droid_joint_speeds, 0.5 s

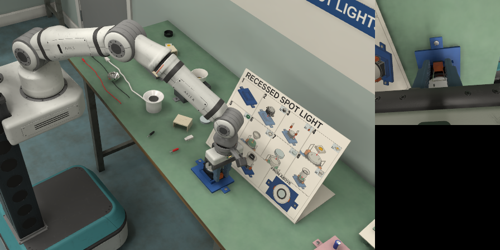R joints 66 63 59 0 59 30, 342 -648 41, -1 1 -100, -99 10 1, 26. Torso joints 506. Camera -342 -1278 1086, 48 56 -67, 78 -62 4

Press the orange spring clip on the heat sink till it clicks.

[0.00, -0.04, 0.01, 0.00, 0.03, 0.00, 0.76, 0.000]
